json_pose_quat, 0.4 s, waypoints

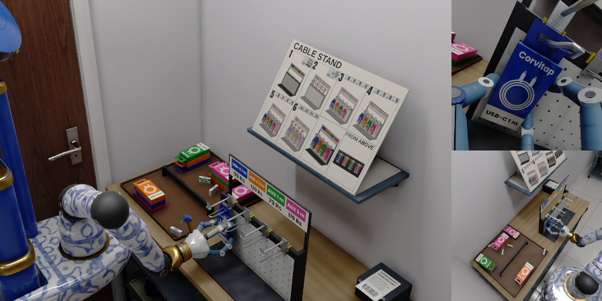R 428 -269 120, 100 -2 3, -2 -100 1, 65, tips 0 -49 147, 31 19 146, -31 19 146. Base. Camera -404 -1342 1290, 51 67 -54, 79 -61 0
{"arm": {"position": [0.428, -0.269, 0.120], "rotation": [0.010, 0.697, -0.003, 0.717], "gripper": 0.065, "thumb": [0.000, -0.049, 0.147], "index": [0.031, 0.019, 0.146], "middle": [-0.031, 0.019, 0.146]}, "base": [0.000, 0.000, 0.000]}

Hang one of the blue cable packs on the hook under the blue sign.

{"arm": {"position": [0.435, -0.271, 0.118], "rotation": [0.013, 0.695, -0.002, 0.719], "gripper": 0.050, "thumb": [0.000, -0.032, 0.145], "index": [0.031, 0.009, 0.145], "middle": [-0.031, 0.009, 0.144]}}
